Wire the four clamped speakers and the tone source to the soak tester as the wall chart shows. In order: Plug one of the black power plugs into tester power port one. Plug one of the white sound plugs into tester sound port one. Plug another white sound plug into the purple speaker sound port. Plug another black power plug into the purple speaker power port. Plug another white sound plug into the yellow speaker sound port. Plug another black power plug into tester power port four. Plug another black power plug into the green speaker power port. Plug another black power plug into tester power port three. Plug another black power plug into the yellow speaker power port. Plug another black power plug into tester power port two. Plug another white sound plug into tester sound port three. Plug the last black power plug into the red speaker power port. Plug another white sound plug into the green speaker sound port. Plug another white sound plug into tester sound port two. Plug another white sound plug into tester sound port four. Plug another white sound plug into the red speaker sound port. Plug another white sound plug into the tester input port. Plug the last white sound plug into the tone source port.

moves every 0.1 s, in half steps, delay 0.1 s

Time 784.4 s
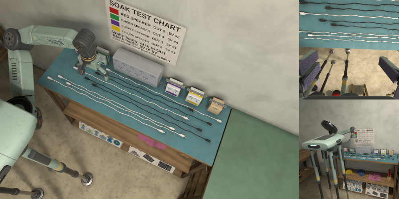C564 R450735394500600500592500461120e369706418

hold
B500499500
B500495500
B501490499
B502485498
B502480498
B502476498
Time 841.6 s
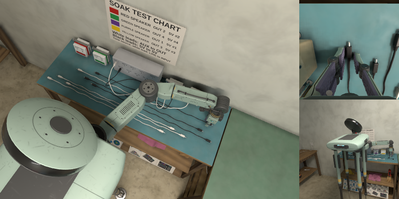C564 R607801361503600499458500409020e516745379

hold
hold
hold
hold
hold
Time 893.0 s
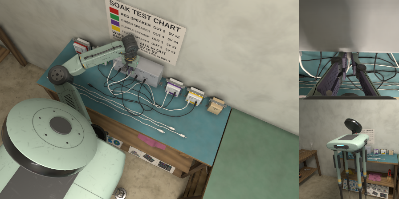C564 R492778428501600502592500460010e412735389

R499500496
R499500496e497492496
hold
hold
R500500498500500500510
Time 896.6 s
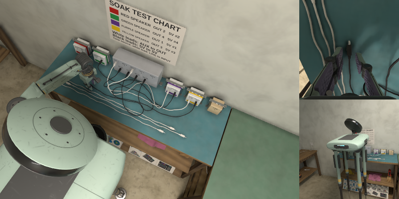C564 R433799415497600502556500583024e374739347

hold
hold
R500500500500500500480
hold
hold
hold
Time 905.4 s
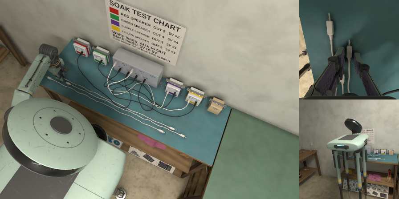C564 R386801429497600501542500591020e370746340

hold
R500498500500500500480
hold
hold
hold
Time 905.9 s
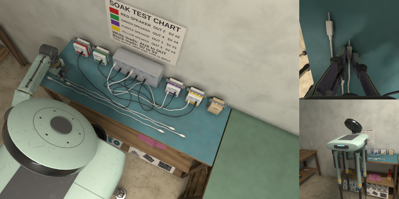C564 R386801429497600501542500591011e370747340

hold
hold
hold
hold
hold
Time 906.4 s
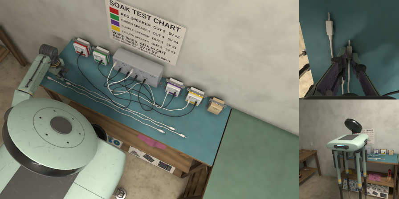C564 R386801429497600501542500591010e370747340

hold
R504482499e502482498
R512460498500504500500
R527438504500522500500
R542428512500542498500
R554420520500558500500e515464530
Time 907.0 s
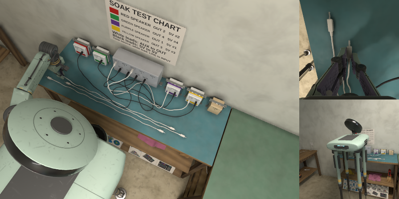C564 R388794429497600502548500588010e371742340

R562420523500568500500e517464534
R569426528500574500500e523468543
R569448528500572500500e523480545
R573480529500574500500e521498545
R578512531500574500500e519514546
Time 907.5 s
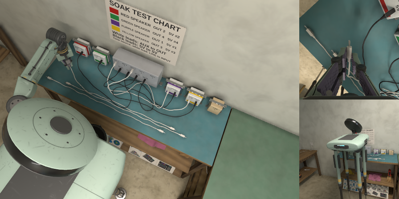C564 R405775435498600503589500545010e376734350

R578540533500572500500e519526546
R576548533500572498500e521530547
R567554530500568498500e521534545
R553554528502560500500e518536538
R538542526502544500500e517528532
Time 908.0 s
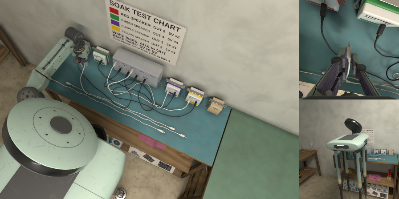C564 R425783443501600503598500480010e382740363

R524524525502524500500e516516526
R514512524e515502522
R512508523500502500500
R506502515
hold
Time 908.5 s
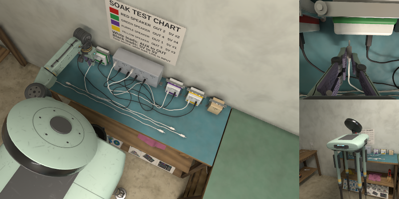C564 R431790449502600503591500459010e387744369

hold
hold
R500500502
R501500506
R503500510
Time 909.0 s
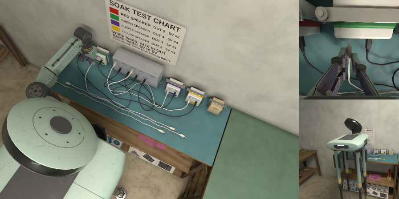C564 R432790450502600503591500459010e387744370

R506500511
R506500513
R506500513502500500500
R506500513
R507498517
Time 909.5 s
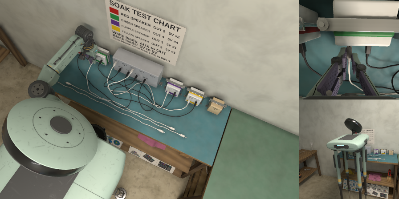C564 R433790453502600503591500459010e389744373

R507498517
R509498519
hold
hold
R500500502
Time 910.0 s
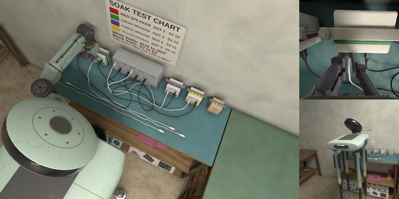C564 R434790455501600502591500459010e392744375

R497500496
hold
R499498496
hold
hold
R499498496498500500510
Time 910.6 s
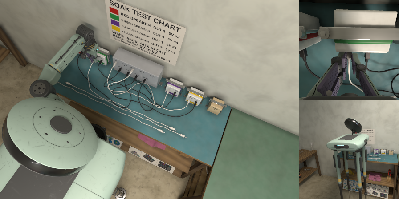C564 R434790455502600504591500460010e390744374

hold
hold
hold
R498490498
R495472493
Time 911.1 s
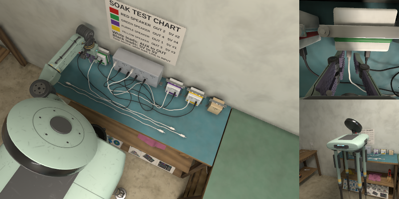C564 R434790454502600503591500460020e390744374

R496456476500504500532e489472481
R502448457500510500500
R520440444500522500500
R551436440500540500500e495450479
R579448433500548500500e504442485
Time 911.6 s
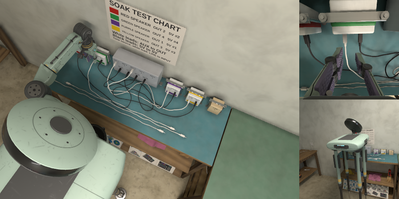C564 R435779447502600504588500453032e387739369

R594470427498540500500e507462495
R601490422498532500500e509488507
R602496424498528500500e512492512
R603498421498528498500e517496520
R603500421498528498500e522496525
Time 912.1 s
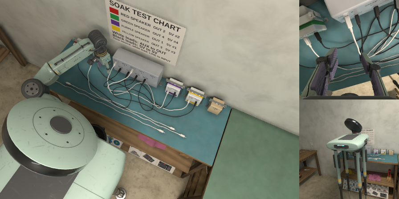C564 R458771427502600504567501426052e389730368

R603504421498530498500e529496532
R602508424498530498500e538492537
R598512426500530498500e545492540
R600514424500530500500e551492545
R600516424498532500500e560494549
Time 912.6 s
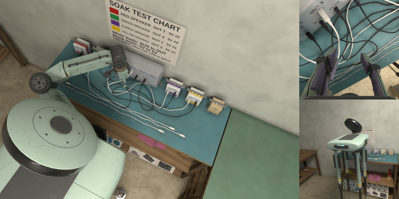C564 R483772407503600502546501411052e397728376

R598518426498532498500e568496550
R598518424498532498500e577506555
R598516424500530498500e587510555
R600518424500530498500e597506552
R596518427500530498500e602500543
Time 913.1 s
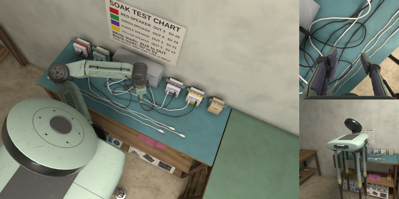C564 R509777386503600501519501402052e417727390

R594516427500530500500e609494536
R598516426498532500500e618496531
R598516426498530498500e618496520
R596516427500530498500e619498512
R596516427500530498500e622500504
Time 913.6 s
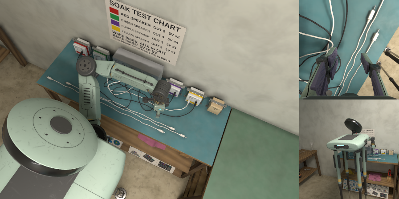C564 R534781366503600500491500400052e448726398

R596516429500530498500e623504495
R592516429500530498500e618506488
R591516432500530498500e614510481
R574520444500524498500e590512480
R549526464500514498500
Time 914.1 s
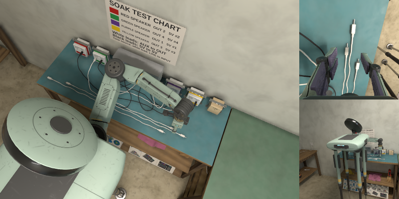C564 R558786347503600499464500407052e480727395

R524522484500506498500
R508512497
R502502500
hold
hold
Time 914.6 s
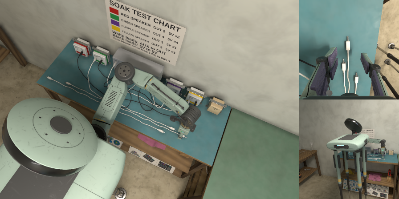C564 R565790341503600499458500409052e488729393

R502514502500500500468
R503530504
R505540503
R502542502
R502536500e504512501
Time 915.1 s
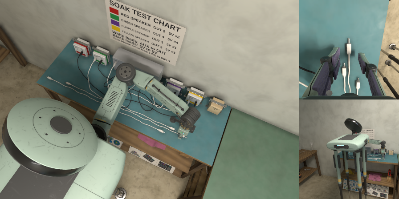C564 R566796342503600498458500409037e489732394

R500530500e500506502
R500516500
hold
hold
R500500500500500500480
hold
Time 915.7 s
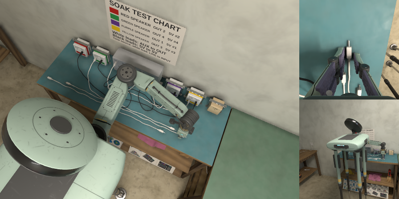C564 R566801342503600499458500409020e490734394

hold
hold
hold
hold
hold
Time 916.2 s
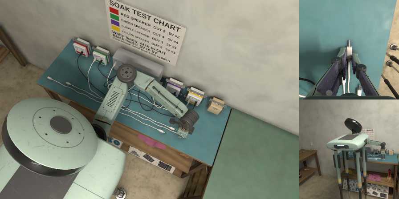C564 R566801342503600499458500409010e490734394

hold
hold
hold
R494480503
R487458508500498500500
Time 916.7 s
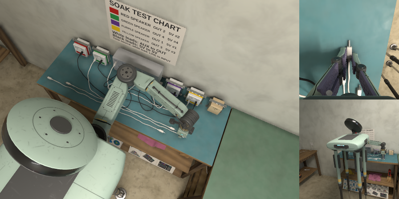C564 R566801342503600499458500409010e490734394

R475436520500488500500
R462424532500476500500e446458504
R448412544500464500500e426446503
R437408552500458500500
R428418560498456502500e413486511
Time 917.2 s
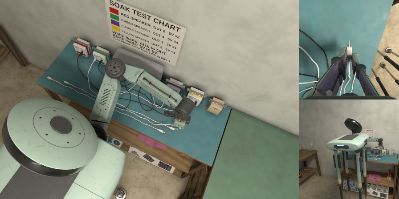C564 R556782350505600500477501403010e478725395

R421438569498454502500e407506512
R409464581500454502500
R402486584500458502500
R400498586500458502500e377508490
R402502586500458502500e377500478
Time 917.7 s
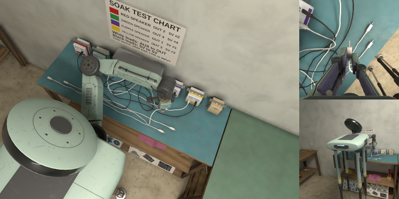C564 R534770370505600501516500401010e450724398

R400502586500458502500e382496467
R400500586500460500500e391502462
R404500586500460500500e403506460
R402502588500460502500e411510459
R400502586500460502500e421514459
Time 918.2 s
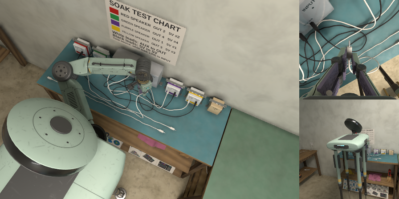C564 R508770393504600502552499414010e419726390

R402502584500460502500e431512460
R404500584500458502500e441508460
R404504586500456502500e450508463
R417520577502454500500e461512472
R434534569502454500500e475510482
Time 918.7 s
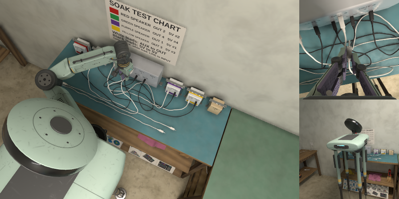C564 R483771416503600502580499440010e401729380

R462534554500464502500e489512496
R490524538502480502500e507506509
R507514529502492502500
R510508525
R508504515
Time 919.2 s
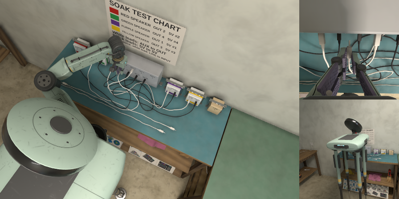C564 R477778428502600503591500459010e399731379

hold
hold
hold
R501498504
R501498506
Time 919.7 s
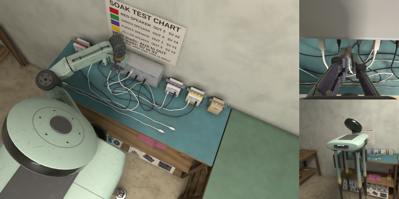C564 R478778429502600504591500459010e400732380

R503498508
R504500512
R506500513
R506500513
R506498515
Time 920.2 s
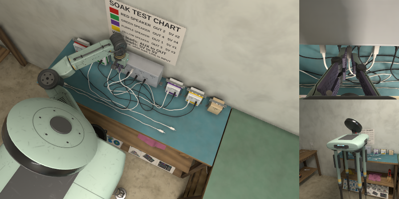C564 R479778432501600503591500459010e402732382

R509498517
R509498517
R509498519
hold
hold
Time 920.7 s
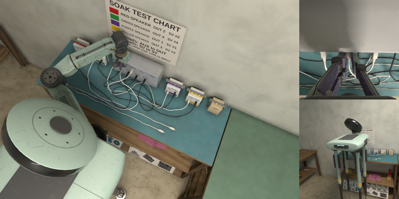C564 R480778434501600502591500459010e405732384

R503498504
R500498498
hold
R500498498
hold
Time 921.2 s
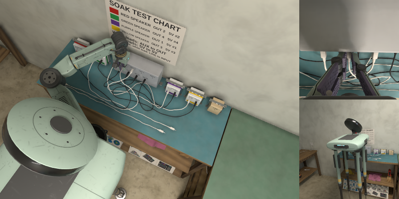C564 R480778434501600503591500459010e404732383

hold
R500498498500500500510
hold
hold
hold
hold
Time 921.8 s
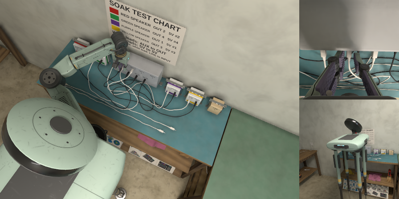C564 R480777434501600504591500459020e404732383

hold
R500490498e497490494
R497474492e497480490
R496462476500504500532
R501462453500510500500
R524474434500524500500
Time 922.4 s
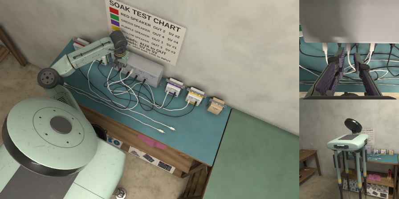C564 R479772430502600504591500458022e403729382

R555492423500542500500e509494505
R580506417500556500500
R590510413498560500500
R590512411498560500500e550506537
R588514414498556500500e552504537
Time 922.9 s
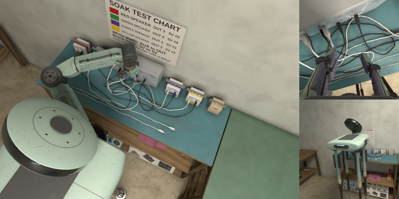C564 R496771409503600503565500424052e407729384

R584518416500550500500e560504537
R584524416498548498500e569508538
R585526418498548498500e576508537
R583524421498546500500e584506536
R583524419500546500500e592506532
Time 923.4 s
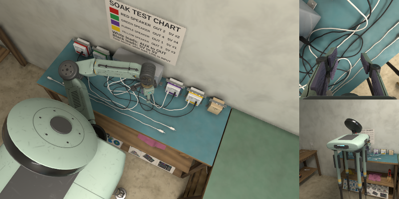C564 R518777386504600501524500403052e424729394

R583526419500546498500e597508528
R585526418500546498500e603508523
R585524418500548498500e610508516
R581524421500546500500e609510510
R579524423500544500500e609508501
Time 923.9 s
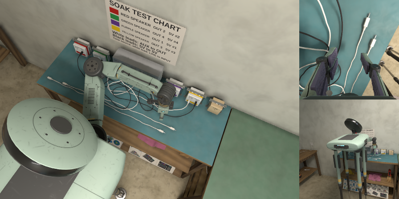C564 R539783364503600500481500402052e452731400

R563526438498536498500
R541528461498522498500
R519524481500510498500
R507512493
hold
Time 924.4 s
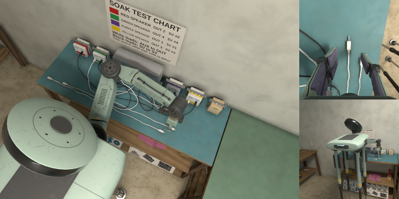C564 R551790352503600499459500409052e472734399

hold
hold
hold
R500514502500502500468
R500530502
R502540502500502500500
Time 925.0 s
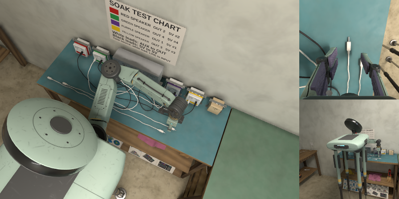C564 R551791352504600499459500409051e472735399

R502540502500502500500
R500538500e502514502
R500532500e498508502
R500518500
hold
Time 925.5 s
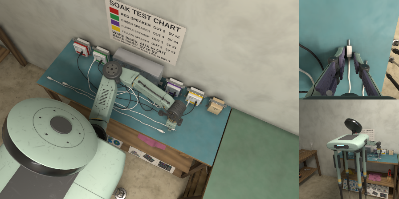C564 R551800352503600499458500409020e472739400

hold
R500498500500500500480
hold
hold
hold
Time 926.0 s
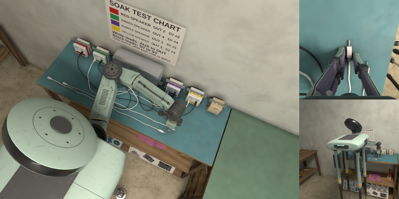C564 R551801352503600499458500409013e472740400

hold
hold
hold
hold
hold
